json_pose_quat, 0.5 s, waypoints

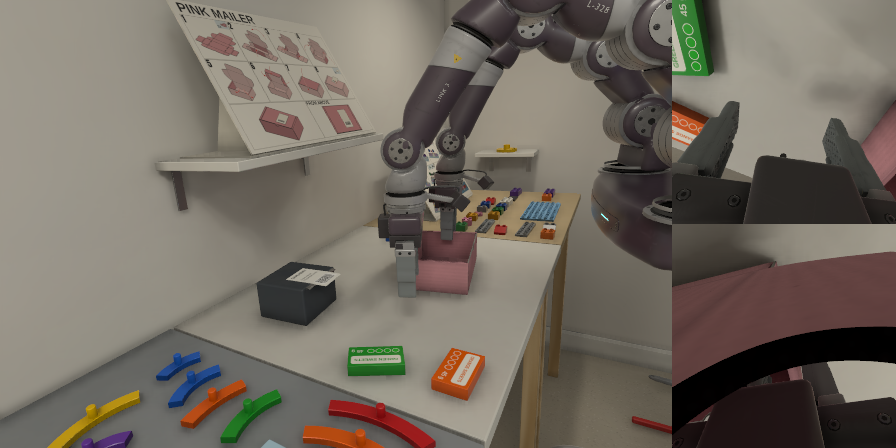R 445 -112 868, 3 0 -100, -4 -100 0, 30. L 462 237 893, 0 0 -100, 17 -99 0, 80. Base. Camera 300 878 1181, 40 -88 -27, -92 -39 -8
{"right": {"position": [0.445, -0.112, 0.868], "rotation": [0.002, -1.000, 0.020, -0.013], "gripper": 0.030}, "left": {"position": [0.462, 0.237, 0.893], "rotation": [0.002, 0.997, 0.083, -0.001], "gripper": 0.080}, "base": [0.000, 0.000, 0.000]}

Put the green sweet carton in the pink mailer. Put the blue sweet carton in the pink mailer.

{"right": {"position": [0.444, -0.126, 0.881], "rotation": [0.000, -1.000, 0.019, -0.003]}, "left": {"position": [0.484, 0.347, 0.868], "rotation": [0.000, 0.987, 0.158, 0.000]}}
